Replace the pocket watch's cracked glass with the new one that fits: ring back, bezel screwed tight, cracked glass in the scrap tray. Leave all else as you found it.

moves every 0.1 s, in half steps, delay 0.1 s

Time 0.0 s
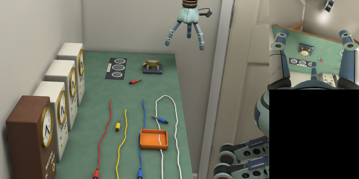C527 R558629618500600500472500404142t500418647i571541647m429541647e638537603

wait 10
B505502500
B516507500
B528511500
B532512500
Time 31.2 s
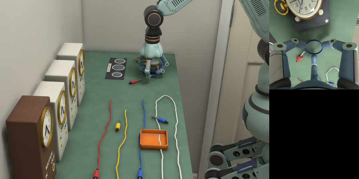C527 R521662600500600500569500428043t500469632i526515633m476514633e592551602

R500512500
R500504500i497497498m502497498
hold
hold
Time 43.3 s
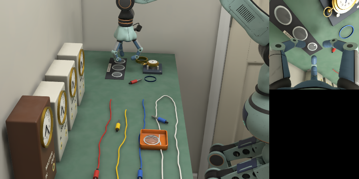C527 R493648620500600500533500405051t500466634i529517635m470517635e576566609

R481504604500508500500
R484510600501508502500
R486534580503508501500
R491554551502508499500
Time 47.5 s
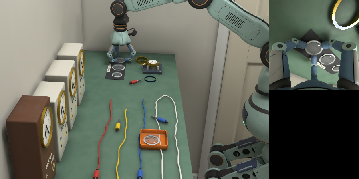C527 R488661644499600499528500404043t500469633i525514633m475514633e569578620

R513434495496478502500
R534438483496478502500
R560458468496478502500
R578478458496478502500
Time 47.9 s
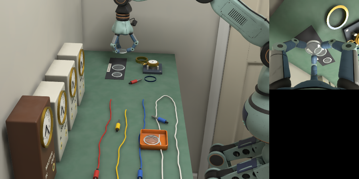C527 R493649641498600497544498410043t500469633i525514633m475514633e578566618

R585490455497478499500
R587498454497478499500
R585500455496478502500
R579508460496478502500
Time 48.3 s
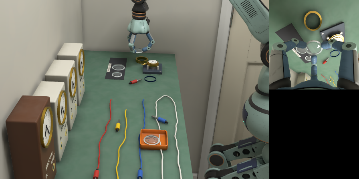C527 R512647632498600495559497419043t500469633i525514633m475514633e593552612

R567518467496478500500
R544526477497482499500
R521528489
R507520497i496497498m504497498
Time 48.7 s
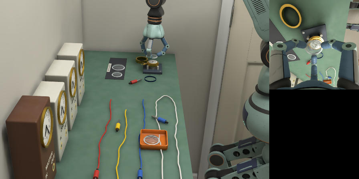C527 R525652626498600493570496428043t500469633i525514633m475514633e599547610

R502508499
hold
R500500500
hold
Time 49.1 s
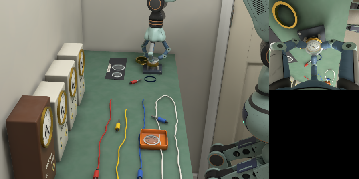C527 R525653625498600492569496428043t500469633i526514633m475514633e599548610

R500504500
R500508500
R500510500
R498510501
R498506501
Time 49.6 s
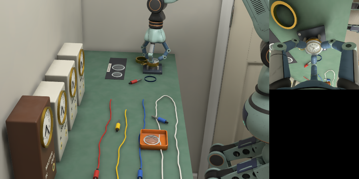C527 R525655625498600492569496428043t500469633i526514633m475514633e598548610

R499502498
hold
R498502496
R498502496
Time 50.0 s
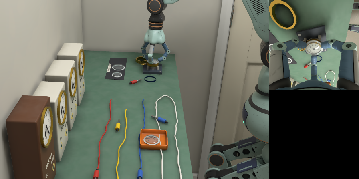C527 R525656625498600492569496428043t500469633i526513633m475514633e598548610

R498502496504500498500i496497499m503497499
R499502498508500499500
R499502498510500498500
R500504500509500496500
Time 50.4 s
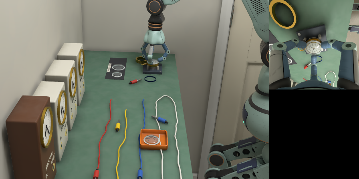C527 R525656625499600496569498428043t500469633i526513633m475513633e597548609

R500504500506500498500
hold
hold
R500502500t500502499i497499499m502498499
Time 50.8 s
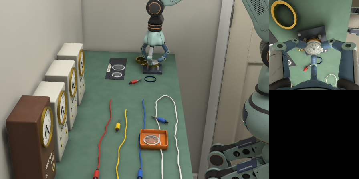C527 R525656625500600500569500428043t500469633i526513633m475513633e597548609

Rt500501500i499500500m501500500
R500500500t500498502i501501500m499501500
Rt500497504i503502500m497502500
R500498500
R500496500
R500488500t500501498i502502502m497502502
